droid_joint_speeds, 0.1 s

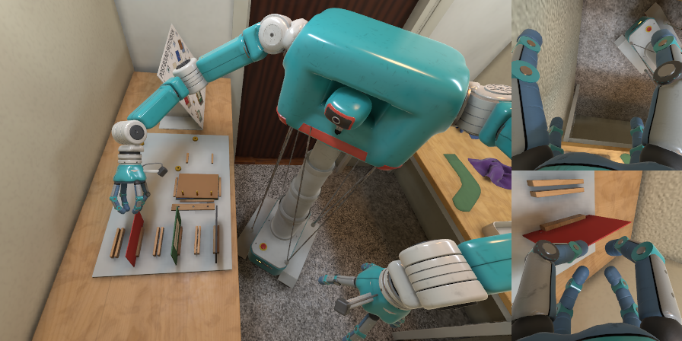R joints 20 52 -18 78 84 -45 5, 566 -410 140, 63 43 -65, 78 -33 54, 30, tips 0 -22 123, 21 0 123, 0 22 123, -22 0 123. L joints 97 46 -94 83 -73 76 -37, 518 180 298, 0 0 -100, 0 -100 0, 126, tips 0 73 123, 73 0 123, 0 -73 123, -73 0 123. Torso joints 606. Base. Camera 714 -18 793, -57 -20 -79, -48 87 13

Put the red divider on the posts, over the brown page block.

[0.00, -0.08, -0.03, -0.08, -0.02, 0.05, -0.07, 0.76, 0.000, 0.000, 0.000, 0.000, 0.000, 0.000, 0.000, 0.000, 0.000, 0.000, 0.000, 0.000, 0.00, 0.00, 0.00, 0.00, 0.00, 0.00, 0.00, 0.00, 0.000, 0.000, 0.000, 0.000, 0.000, 0.000, 0.000, 0.000, 0.000, 0.000, 0.000, 0.000, 0.000, 0.000, 0.000, 0.00]
